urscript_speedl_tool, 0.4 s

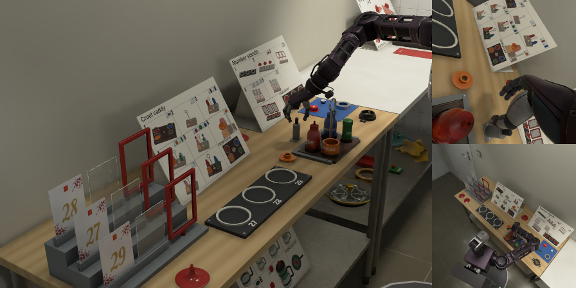R 269 807 1903, 0 99 17, -100 0 -2, 39, tips 13 13 104, 20 65 105, 5 65 105, -8 34 56, -18 33 49. Base. Camera 926, -1 43 90, 100 2 0

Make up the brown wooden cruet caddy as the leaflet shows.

speedl(in_tool([0.191, 0.090, 0.048, 0.04, -0.02, 0.21]), a=5)
rq_move(130)
set_thumb([0.000, 0.000, 0.000])
set_index([0.000, 0.000, 0.000])
set_middle([0.000, 0.000, 0.000])
set_ring([0.000, 0.000, 0.000])
set_little([0.000, 0.000, 0.000])
set_base([0.000, 0.000, 0.000])
